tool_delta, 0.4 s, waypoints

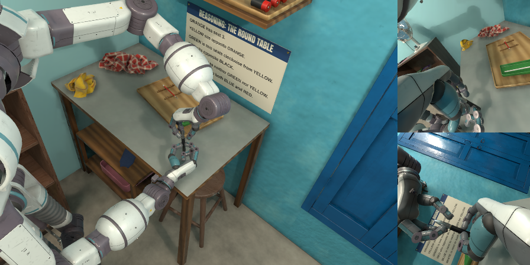R 20 1005 898, -6 -24 97, 100 -2 6, 0, tips 25 43 134, 30 68 136, 8 56 79. L 19 938 889, 0 100 0, 90 0 -44, 17, tips 21 -39 153, 35 -75 155, 9 -77 154. Base. Camera 1110, 6 72 69, 100 -8 0

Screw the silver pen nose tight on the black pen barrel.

R500500499500500500500t501510495i500488492m500500500 L501500500500500472520t500508501i499489499m500491500 B500500500
